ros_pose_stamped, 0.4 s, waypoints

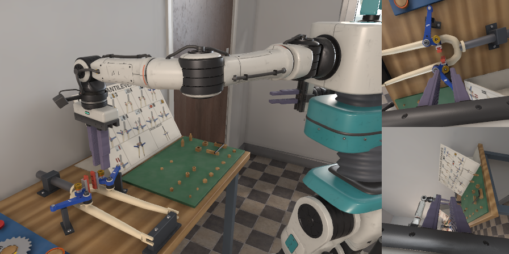R 390 51 198, 11 99 0, 0 0 -100, 22. L 193 742 124, 0 0 -100, 84 54 0, 24. Base. Camera -550 754 513, 87 -32 -37, -34 -94 1
right_pose: {position: {x: 0.3900, y: 0.0505, z: 0.1975}, orientation: {x: -0.706, y: 0.039, z: -0.042, w: 0.706}}
right_gripper: {position: 0.0219}
left_pose: {position: {x: 0.1929, y: 0.7420, z: 0.1241}, orientation: {x: -0.479, y: -0.878, z: -0.001, w: 0.002}}
left_gripper: {position: 0.0245}
base: {forward: 0.0000, left: 0.0000, turn_left: 0.000}

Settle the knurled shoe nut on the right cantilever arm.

left_pose: {position: {x: 0.1928, y: 0.7418, z: 0.1011}, orientation: {x: -0.479, y: -0.878, z: -0.001, w: 0.002}}
